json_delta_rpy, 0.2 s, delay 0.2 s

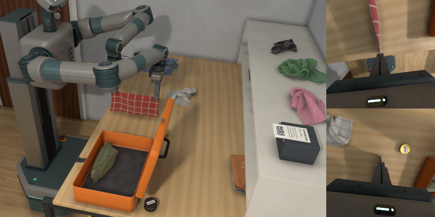R 642 -51 144, 0 0 -100, 1 -100 0, 2. L 412 -50 145, -1 0 -100, 1 -100 0, 2. Base. Camera 884 -1458 1068, -12 81 -57, 98 19 6

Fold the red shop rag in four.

{"right": {"grip": 0.00}, "left": {"grip": 0.01}}
